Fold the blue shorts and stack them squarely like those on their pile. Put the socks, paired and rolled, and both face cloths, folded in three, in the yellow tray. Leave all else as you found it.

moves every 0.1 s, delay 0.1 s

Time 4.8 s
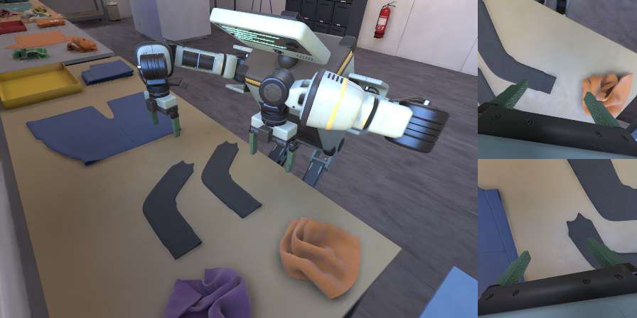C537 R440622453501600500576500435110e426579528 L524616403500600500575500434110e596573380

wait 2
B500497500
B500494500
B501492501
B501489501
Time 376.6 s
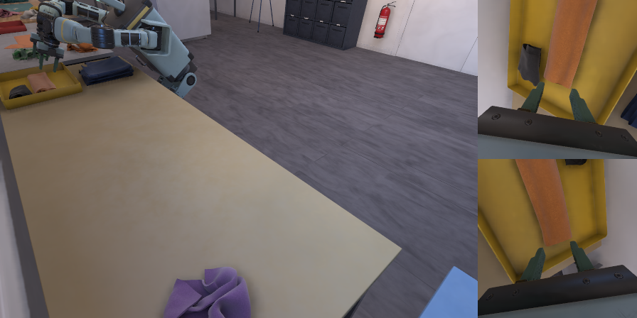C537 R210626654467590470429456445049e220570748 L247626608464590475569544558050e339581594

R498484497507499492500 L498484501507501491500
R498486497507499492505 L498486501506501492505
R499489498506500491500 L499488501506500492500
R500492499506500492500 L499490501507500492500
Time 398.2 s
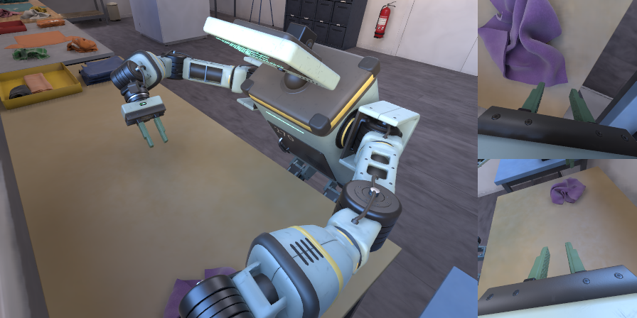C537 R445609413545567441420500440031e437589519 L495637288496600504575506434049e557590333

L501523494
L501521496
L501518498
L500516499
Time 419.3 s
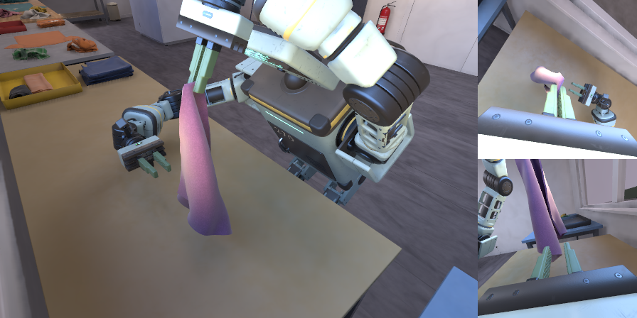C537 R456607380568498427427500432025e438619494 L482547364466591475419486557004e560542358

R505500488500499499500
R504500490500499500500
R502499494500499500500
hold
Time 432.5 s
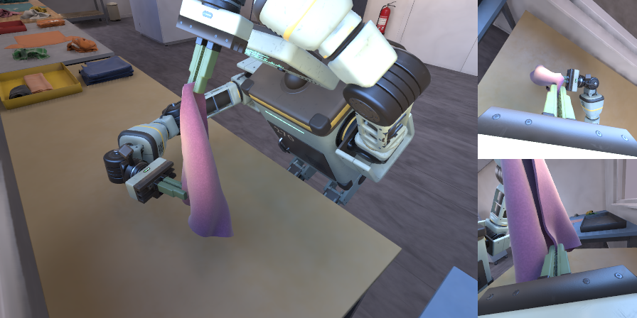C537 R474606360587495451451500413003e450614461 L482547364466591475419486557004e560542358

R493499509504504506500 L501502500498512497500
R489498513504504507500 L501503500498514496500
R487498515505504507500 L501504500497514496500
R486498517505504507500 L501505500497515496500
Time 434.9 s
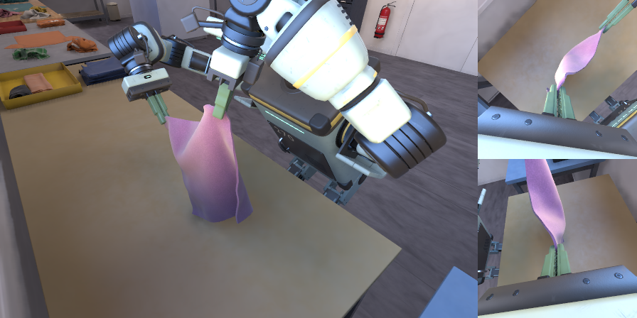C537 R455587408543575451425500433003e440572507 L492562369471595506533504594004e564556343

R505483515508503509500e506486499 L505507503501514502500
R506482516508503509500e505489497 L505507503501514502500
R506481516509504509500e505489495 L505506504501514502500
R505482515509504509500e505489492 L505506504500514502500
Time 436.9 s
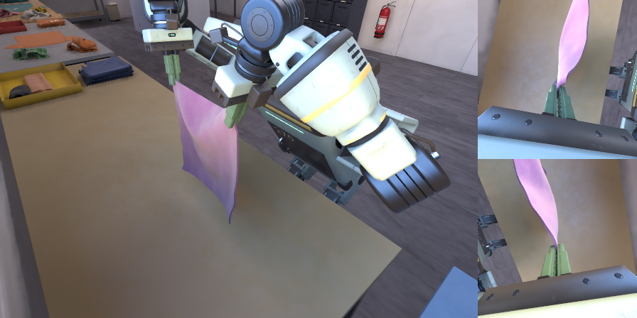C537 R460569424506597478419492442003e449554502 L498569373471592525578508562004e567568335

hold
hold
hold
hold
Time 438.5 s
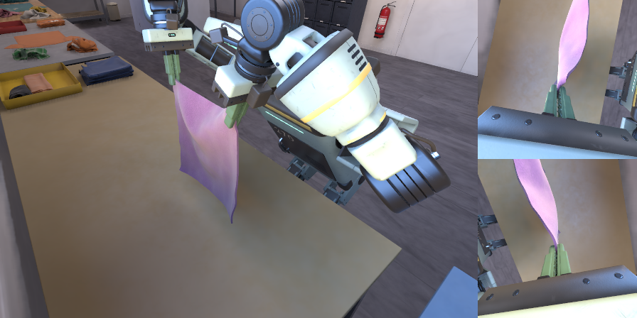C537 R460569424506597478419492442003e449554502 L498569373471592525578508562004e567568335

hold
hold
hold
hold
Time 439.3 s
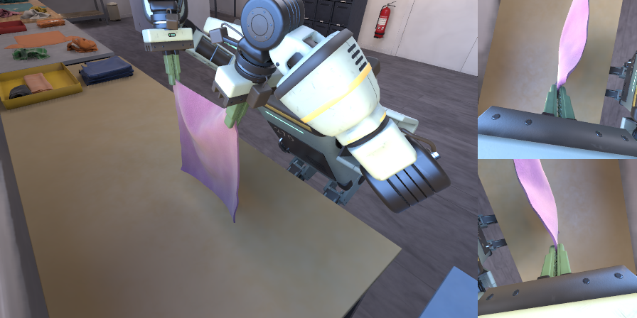C537 R460569424506597478419492442003e449554502 L498569373471592525578508562004e567568335

hold
hold
hold
hold
R505511506501500499500 L506511504501501499500
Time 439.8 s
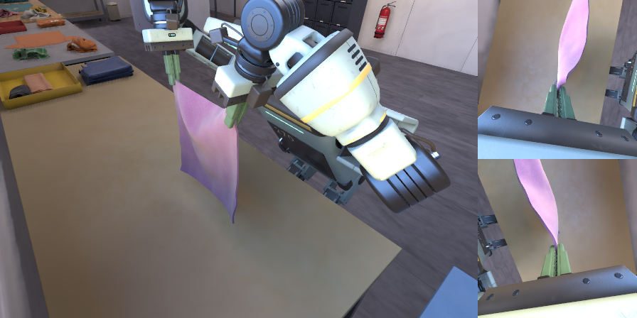C537 R460569424506597478419492442003e449554502 L498569373471592525578508562004e567568335

R510522511502499497500 L513522507502502497500
R510527512503499495500 L515527507503502495500e512514490
R509527510504499495500 L513527506503503495500
R504524505503499496500 L505524502503502496500
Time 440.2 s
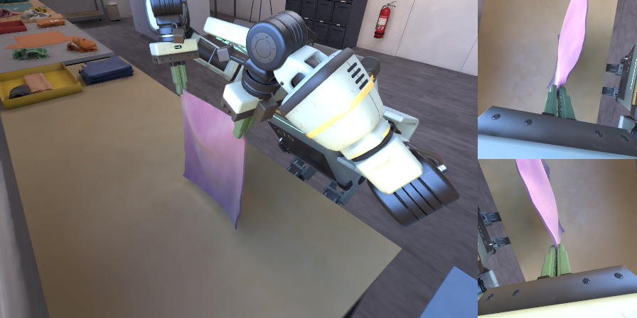C537 R464578428511598482419498441003e447558506 L503578375476593529580502560004e570572332

R498520499502499496500 L498520497503502497500
R492516494502499496500 L492516494503502497500
R488515492503499497500 L489514492502501497500
R487514491503499497500 L487514491502501497500
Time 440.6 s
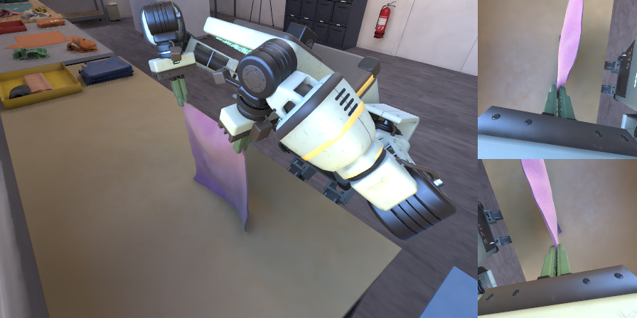C537 R462586427516598486420505440003e444563506 L502586374481592533581496558004e570578330

R487514491502500497500e498504492 L486515490502502497500
R486515490 L486516489
R485516489501500500500 L485516489
R483518488 L484517488500500500500
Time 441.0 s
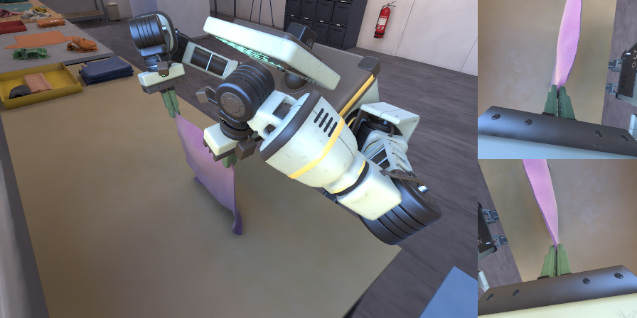C537 R457592423520597488421509439003e443566502 L496592370485592536582492556004e567581330

R482518487 L483518487
R482518487500500499500 L482518487500500499500
R482518487 L482517487
R482518488 L483518488
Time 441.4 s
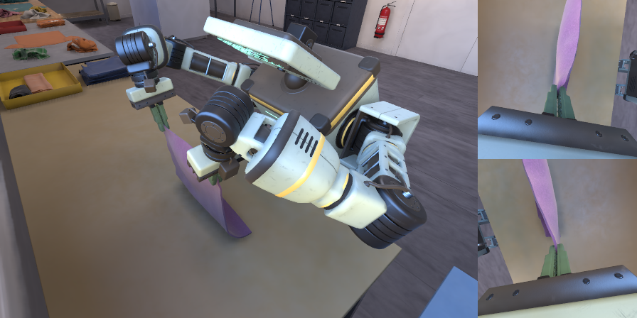C537 R449601417521597489421510439003e441570498 L488601364486592536582491556004e563585331

R484517488 L484518488500500500500
R485518488500500501500 L484518488
R484518489500500502500 L484518488499500501500
R484519489499500502500 L485518489498499502500
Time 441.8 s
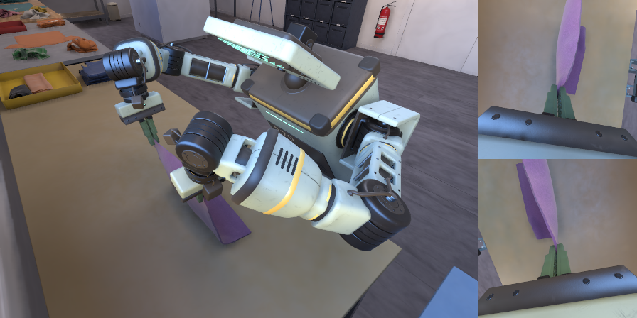C537 R442608412520597489421510439003e440574493 L482608359486592536582490556004e558589332

R485519489499501502500 L485519489498499502500
R485520489499501502500 L485520489498499501500
R485519489499500503500 L485520489498499501500
R486519490500501503500 L486519490498499502500
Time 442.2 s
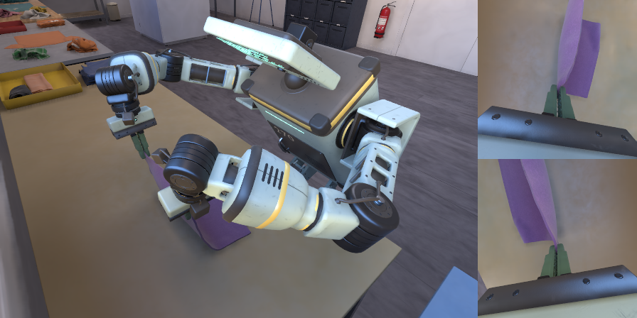C537 R435617407517598488421506439003e440578489 L474617354484593533582494558004e555592333

R487517490499501503500 L486517490498499502500
R488516491e501504493 L488516491498499501500
R489515492499500502500 L489515492498499501500e495502503
R490512493499501503500 L491512493498499502500
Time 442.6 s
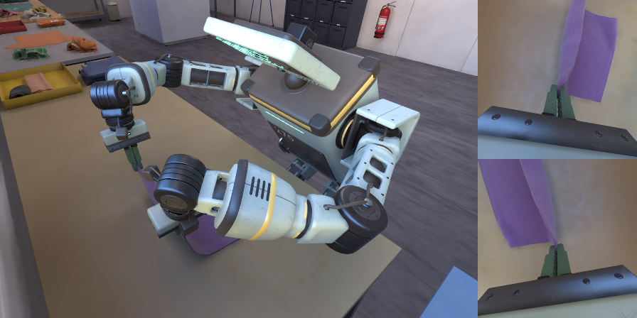C537 R430624403514598487420503440003e440581485 L469624350482593530581497559004e552595335

R492509495 L493509494498499502500
R496506497500500501500 L496507497
R499502499500500501500 L498502499499500500500
hold
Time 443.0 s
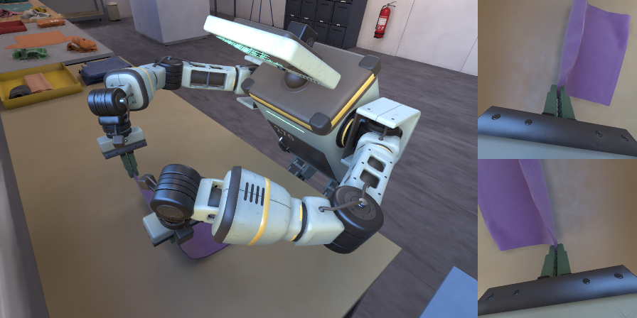C537 R427628400511598486420500440003e440582483 L466628348480594528580499560004e551596335

hold
hold
hold
R501503501497501505500 L500503500496498504500
R503507502495502509500 L501507500493497507500
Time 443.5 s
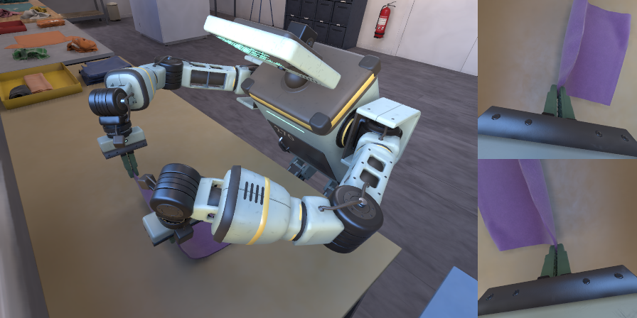C537 R427628401510598486420500440003e440582483 L466628348480594528580500560004e551596336

R505510503494502510500 L503511501492496508500
R506512504494502511500 L503512501491496508500
R507513505494502511500 L504513501491496508500
R509512506494502511500 L505513502491496508500
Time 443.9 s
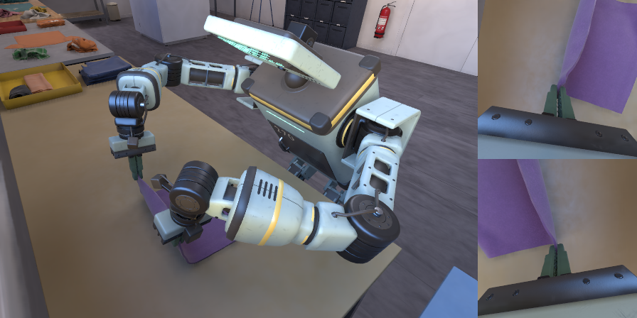C537 R428632402497598479419486443003e438582491 L467632348470594517577514563004e558598331

R511512507494502511500 L507513504491496509500
R513511508493501511500 L509512505491496509500
R515511510493501512500 L511513506490496509500
R516511511493502512500 L512513507490497509500
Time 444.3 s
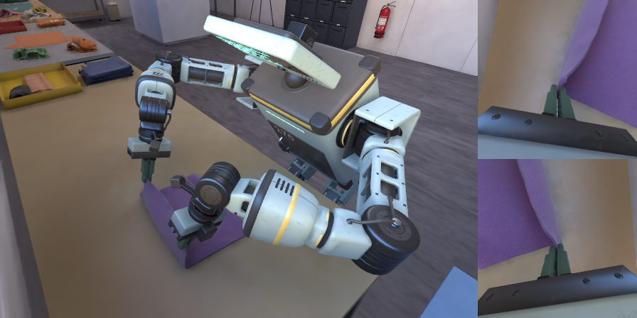C537 R432637405480593470422467448003e437583499 L469637349457590502570532564004e567601328

R515511510493502511500 L512511507490497509500
R515510509494501511500 L512510506491496509500
R513509509495501509500 L511509507493497507500
R512508509497501506500 L510508506495498505500
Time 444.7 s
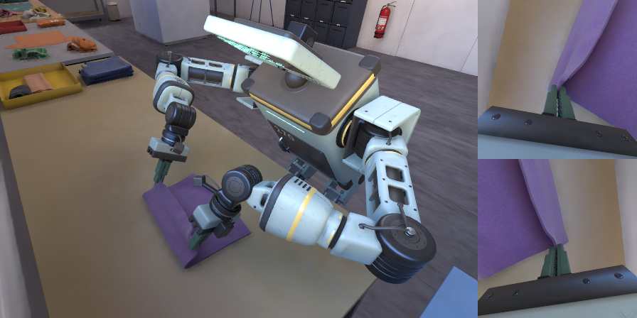C537 R440643410462584460429446454003e436585504 L475643353444581485560552561004e574605326

R511508508498501505500e500501499 L509508506496499504500
R511508508498501505500 L509508506496499503500e504503499
R510507507498501505500 L509507506495498503500e504502498
R509506507497501505500 L508506506495498504500
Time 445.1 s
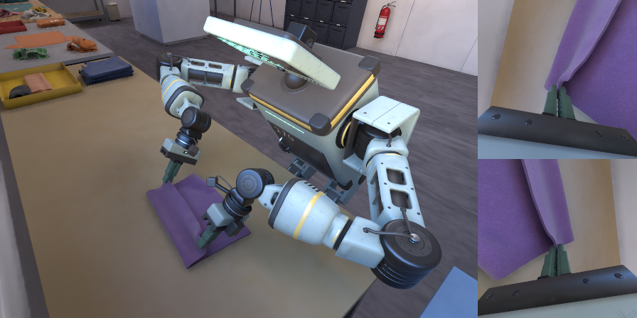C537 R445646413455578457433438458003e436586505 L479646356439576478555560558004e576607325

R508506506497500505500 L507507505496499504500
R507506506498500505500 L506505504496499504500
R506505505498501505500 L505505503496499504500
R505503503498501505500 L504503502496499503500
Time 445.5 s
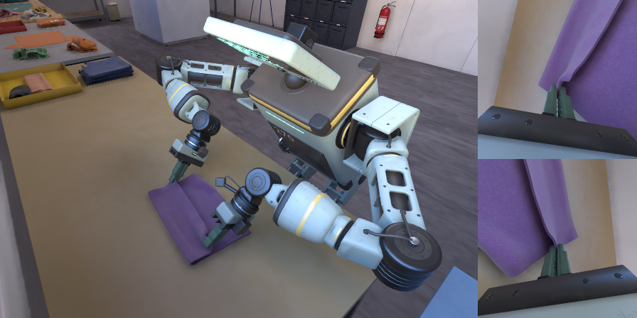C537 R448649416449573455438432461003e436589504 L482648358435571472550567555004e578610325

L503502501497499502500
R501500501499500501500 L501501501
R500500501
hold
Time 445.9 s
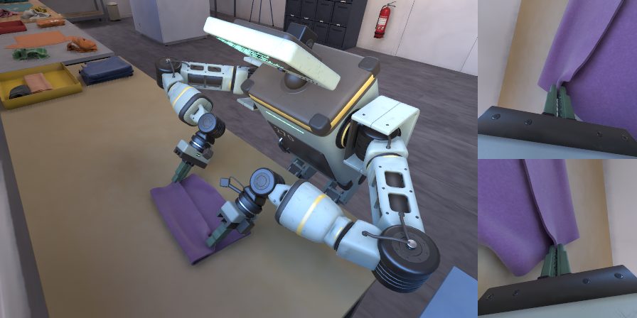C537 R450649417445570453441429463003e435590503 L484649359433568469547571553004e578611325

hold
hold
R499498499500500500510 L499498499500500500510
R497497498500500500517 L498497498500500500516
R497496498 L498497497
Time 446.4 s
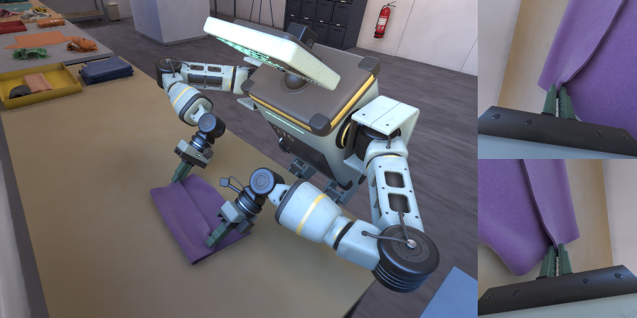C537 R450649417445570453441429463012e435590503 L484649359434568469547570553013e578611325

R498497499 L499497498
R502498502 L502497501
R507498505 L507498505
R510498507e501496498 L510499507
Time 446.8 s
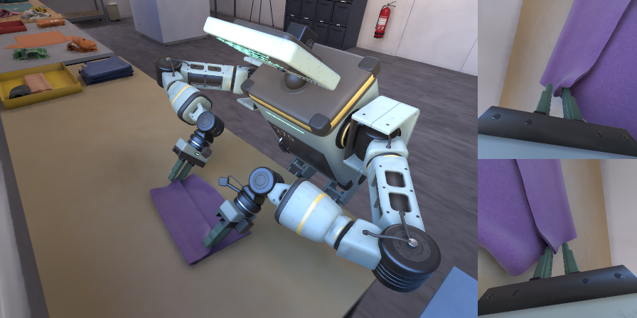C537 R449648417445570453441429463020e436589503 L483648358434568469547570553020e578611325

R511499508 L511499508
R510499507 L510499507
R507498505500500500504 L507498506500500500503
R505494502 L503494504
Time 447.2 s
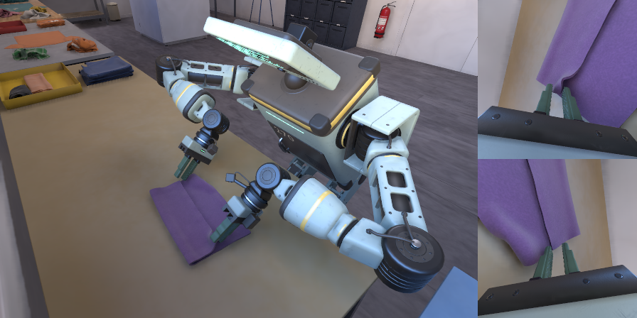C537 R453647420445569453441428463020e436588503 L487647361433568469547571553020e579611325

R503490499500500500507 L501490502500500500503
R502485497 L500485501e499490499
R502482496500500500503 L499482501500500500504e496486500
R502482496 L498482502
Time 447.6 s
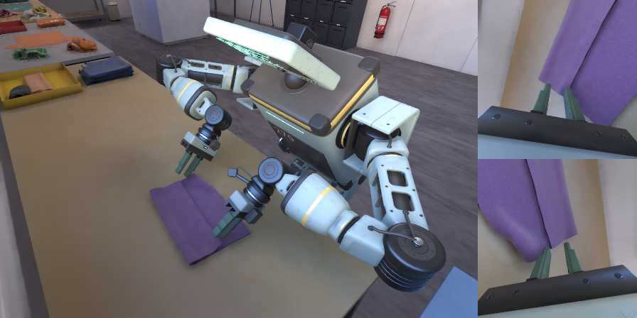C537 R455644420445569453441428463027e436586503 L489644363433568469547571553026e579608325

R502484496501500500503 L498484501501500498503
R500489495505500495500 L498488500503501492500
R497493493510500490504 L497493499505501486503
R492495490512499487500e503488498 L494494497506502484500
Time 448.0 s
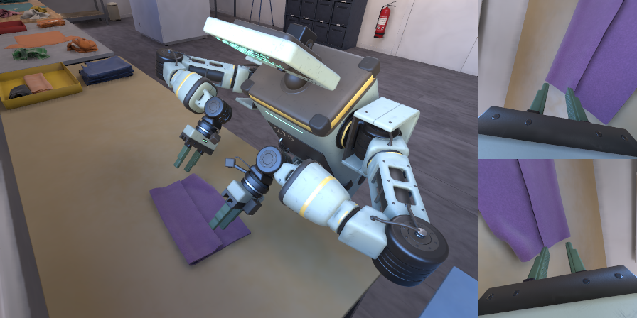C537 R456636418447572455439431461033e437581502 L488636363437572470551567554033e577603325

R488496487512499487503 L491495494506502483503
R485495484511499487500 L488495493506502483500
R482496483511499487503 L487495492506502483503
R481497483512500487500 L488495491506502483500
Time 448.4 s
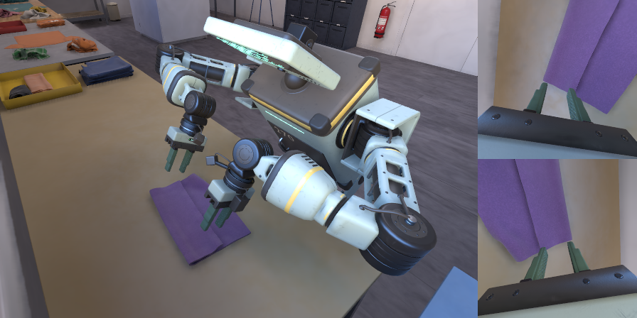C537 R452635414461586468429450450040e438578499 L485634361454586478565550558039e569598327

R483498485512500487503 L489496492506501483504
R487498488511499487500 L491497494506501483500
R490498491510499488500 L494497496506502485500
R495499495507500493500 L497498498503501491500
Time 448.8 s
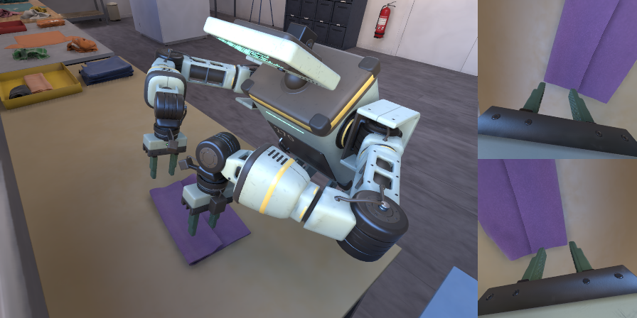C537 R444633406483597486421478442046e439579490 L479633357481597489577522559046e558594332

L499499499501500497500
R500499500500500500500
hold
hold
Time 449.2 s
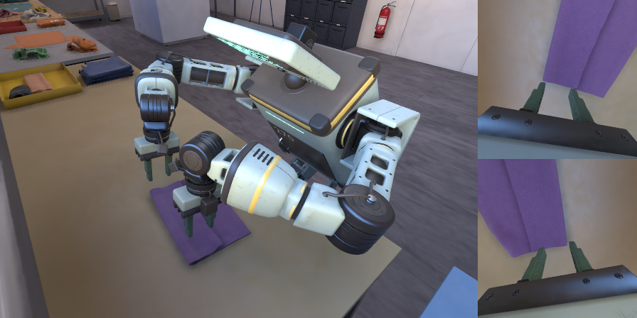C537 R443633405489599492420486441046e440579486 L479632357489599492579514559046e555593334

R498505499502501497500 L497505497502501497500
R496510498505502494500 L494510495505502494497
R494515496506502492500 L490515493506502492500
R493517496506503492497 L487517492505501492500
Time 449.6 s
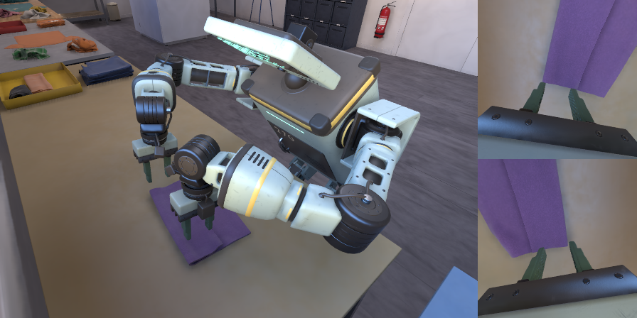C537 R442634404492600494420490441046e440581484 L478633356492600494580510559046e553594335

R493518496505503492500 L487518492505501492500
R493518496505502492500 L488518492506502493500
R495517497506502492500 L491516493506502493500
R497515498506502493500 L495514496505502493500
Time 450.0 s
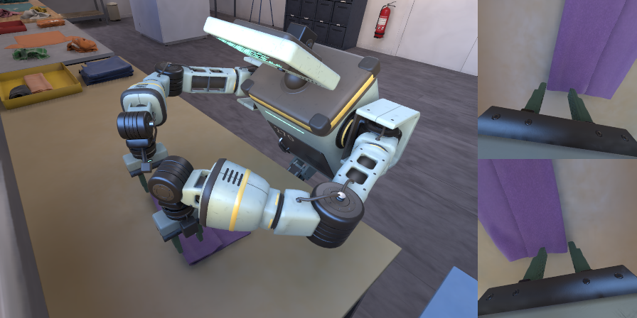C537 R439642402506600504417507445043e441587477 L472642352506600505582493557043e544598340

R499513499 L498513499
R500511500 L500512500500500499500
R501510501 L501510500
R500510501 L500510500500500500500
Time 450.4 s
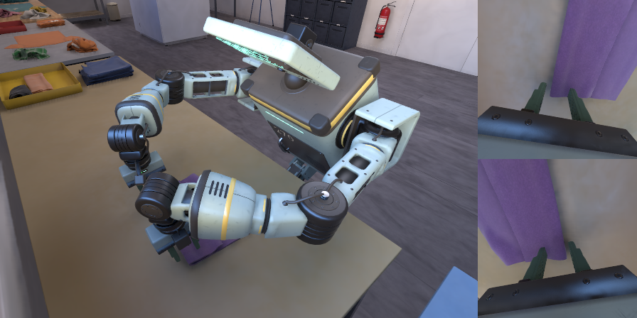C537 R439648402513599509417516447043e442591473 L471648351512599509582484555043e540600343

R500509500 L500509500
R500508500 L500508500
R501507500 L501507500
R501506501 L501506500
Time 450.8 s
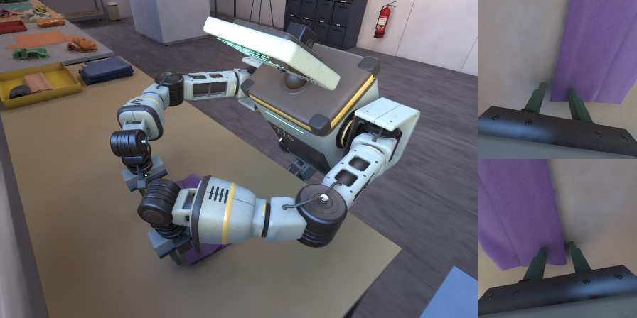C537 R439652402512599509417515447043e442593474 L471651351513599509582484554043e541602343

hold
hold
hold
R501502501501500499495 L501500501500500500495
R502502501501500499490 L502500502500500499490
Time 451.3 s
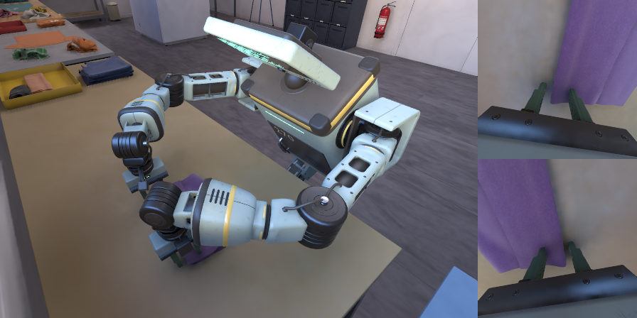C537 R439653402512599509417515447043e442593474 L471653351512599509582484555043e541603343

R503502502501500499500 L502500502501500498500
R503501502501500498495 L502500502502500498495
R503501502502500497500 L502501502502500498500
R503501502503500497495 L502501501502500498494
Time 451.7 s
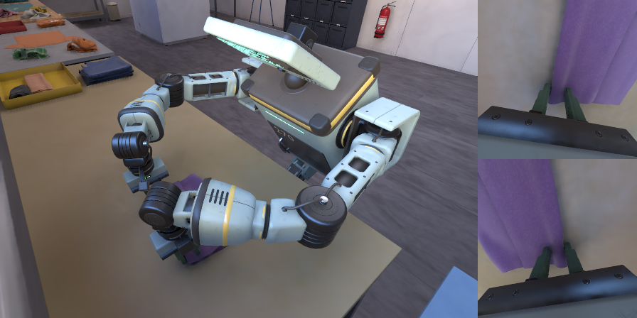C537 R440653403514598510417517447028e442594474 L472653352514598511582482554028e541603343

R503502502503500497500 L502500501502500497500
R503502502502500497494 L502500501502500497495
R503502502503500496500 L502501502503500496500
R503502502503500496494 L503501502503500496495
